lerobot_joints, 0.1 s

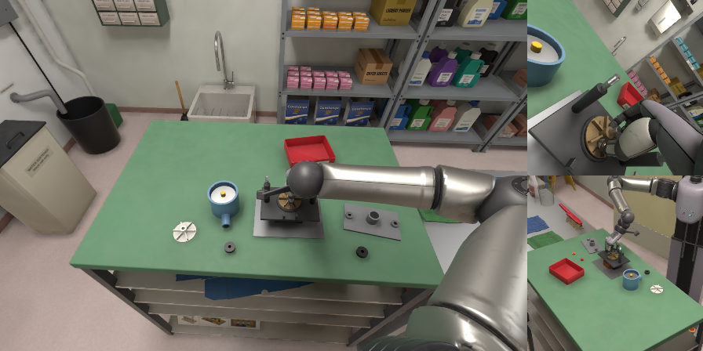R joints 104 73 63 123 -132 -69 85, 477 -250 86, 0 0 -100, 91 -41 0, 13, tips 13 21 105, 13 56 106, 6 37 62, -8 34 55. Torso joints 828. Base. Head -22 48. Camera 124 -32 619, 62 -25 -74, -38 -93 0
{"j1.pos": 104.3, "j2.pos": 72.7, "j3.pos": 62.6, "j4.pos": 122.8, "j5.pos": -132.2, "j6.pos": -69.0, "j7.pos": 85.4, "grip.pos": 16, "thumb_x.pos": 13.1, "thumb_y.pos": 21.1, "thumb_z.pos": 104.8, "index_x.pos": 12.7, "index_y.pos": 56.2, "index_z.pos": 105.8, "middle_x.pos": 5.6, "middle_y.pos": 36.9, "middle_z.pos": 62.0, "ring_x.pos": -8.3, "ring_y.pos": 33.7, "ring_z.pos": 55.4, "t1.pos": 828.0, "forward.pos": 0.0, "left.pos": 0.0, "turn_left.pos": 0.0, "pan.pos": -22.1, "tilt.pos": 47.9}

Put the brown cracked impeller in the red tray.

{"j1.pos": 104.3, "j2.pos": 72.8, "j3.pos": 62.6, "j4.pos": 122.8, "j5.pos": -132.2, "j6.pos": -69.0, "j7.pos": 85.4, "grip.pos": 6, "thumb_x.pos": 13.1, "thumb_y.pos": 26.1, "thumb_z.pos": 104.8, "index_x.pos": 13.7, "index_y.pos": 49.2, "index_z.pos": 105.8, "middle_x.pos": 5.6, "middle_y.pos": 36.9, "middle_z.pos": 62.1, "ring_x.pos": -8.3, "ring_y.pos": 33.7, "ring_z.pos": 55.5, "t1.pos": 828.0, "forward.pos": -0.1, "left.pos": 0.1, "turn_left.pos": 0.0, "pan.pos": -22.0, "tilt.pos": 47.9}
